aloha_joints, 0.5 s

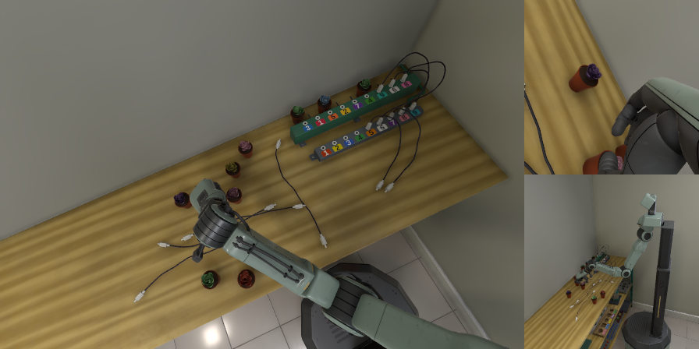R joints -34 23 98 -20 -87 4, 624 282 106, 6 -25 -97, 94 34 -2, 13, tips 22 33 129, 23 79 131, 8 52 90, -14 49 80. Torso joints 691. Base. Camera 347 191 840, 38 -8 -92, -45 -88 -11
[-0.587, 0.394, 1.713, -0.342, -1.527, 0.065, 0.11, 0.022, 0.033, 0.129, 0.023, 0.079, 0.131, 0.008, 0.052, 0.090, -0.014, 0.049, 0.080, 0.691, 0.000, 0.000, 0.000]

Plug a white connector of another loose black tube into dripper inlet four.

[-0.647, 0.446, 1.495, -0.185, -1.328, 0.267, 0.12, 0.022, 0.033, 0.129, 0.023, 0.080, 0.131, 0.008, 0.052, 0.090, -0.014, 0.049, 0.079, 0.691, 0.000, 0.000, 0.000]
